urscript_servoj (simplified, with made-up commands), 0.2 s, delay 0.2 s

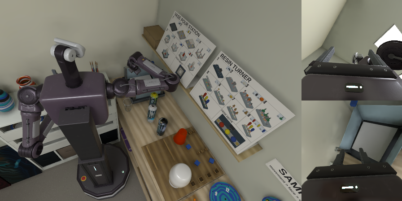R joints 119 91 -114 134 -71 -31 4, 459 -363 255, 62 -17 -77, -68 -60 -42, 46. L joints -43 13 -13 135 8 89 99, 230 184 429, 0 0 100, -95 32 0, 110. Torso joints 825. Base. Camera -585 -204 1174, 60 -19 -78, -19 -98 9
right: servoj([2.0828, 1.5867, -1.9976, 2.3444, -1.2367, -0.5332, 0.0632])
right: rq_move(147)
left: servoj([-0.7474, 0.2198, -0.2275, 2.3580, 0.1464, 1.5606, 1.7297])
left: rq_move(0)
set_torso([0.825])
set_base([0.000, 0.000, 0.0000])

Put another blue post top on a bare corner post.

right: servoj([2.0817, 1.5852, -1.9832, 2.3694, -1.2587, -0.4984, 0.0786])
left: servoj([-0.7498, 0.2235, -0.2301, 2.3598, 0.1466, 1.5615, 1.7255])
set_base([0.000, 0.000, -0.0003])
